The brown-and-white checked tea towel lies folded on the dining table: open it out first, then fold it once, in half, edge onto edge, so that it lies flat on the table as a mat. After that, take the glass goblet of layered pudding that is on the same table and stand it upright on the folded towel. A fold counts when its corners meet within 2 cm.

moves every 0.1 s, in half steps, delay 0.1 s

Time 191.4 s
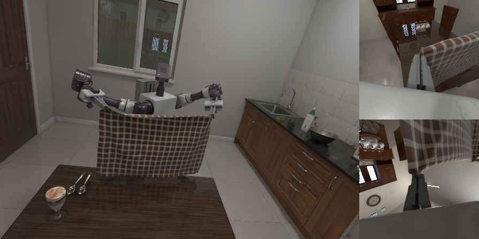C522 R428595472581530450550511586002e364611561 L564595508482531406408528527002e590582637

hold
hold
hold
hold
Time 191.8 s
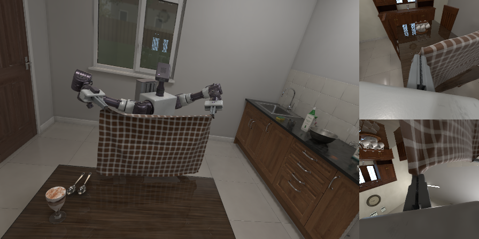C522 R428595472581530450550511586002e364611561 L564595508482531406408528527002e590582637

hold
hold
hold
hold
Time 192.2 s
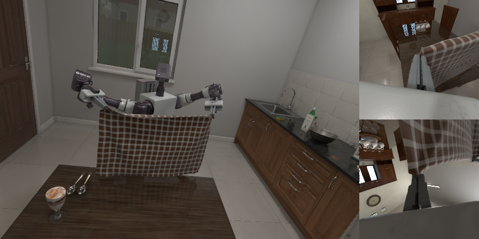C522 R428595472581530450550511586002e364611561 L564595508482531406408528527002e590582637

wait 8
R509500464499506507500 L514496466494494496500
R521500422499514516500 L529496425488488495500
R536504375501518520500 L541500377486484494500
R544504351501518520500 L549500352486484494500
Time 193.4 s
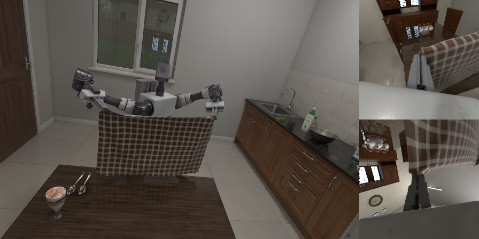C522 R430595463576536445553514583002e366606557 L567595499487527404407532521002e588583631

R543502344499518516500 L549496348484484495500
R539498355499518516500e586438399 L547494358484484495500
R529494387498520514500 L537494390482484496500
R520494419496520515500 L526492422482484496500
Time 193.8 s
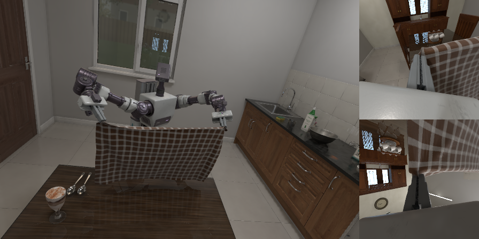C522 R438597432564545438560520577002e380591538 L576595468497518402407536509002e577590605

R507512461506516521500 L515512463495488498500
R498538496519510529500 L504538498514496502500
R489604532528504533500 L494604532528502506500
R482678558533502535500 L486678556533504508500
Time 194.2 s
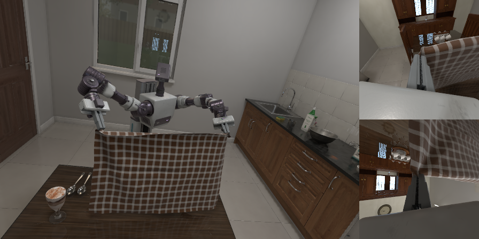C522 R439603424550560438564523574002e392580530 L578600461503519402407536504002e569596594

R470742587536502536500 L475746584533504508500
R460768612536502536500 L466772611533506508500
R454764637534500532500 L458768635533508508500
R453742651535498525500 L454750650530508507500
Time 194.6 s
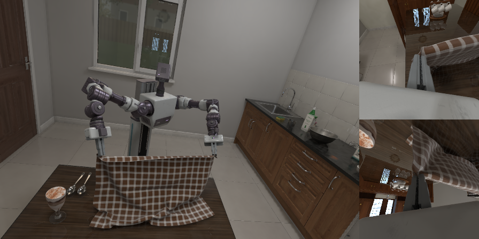C522 R434651442533583455559519578002e386588532 L574649478499541409406529515002e584607604

R454704653537498520500 L454710648528508506500
R454678650538498519500 L454684646527508504500
R457638638537498520500 L460642634527508504500
R459606632537498520500 L460612630527508504500
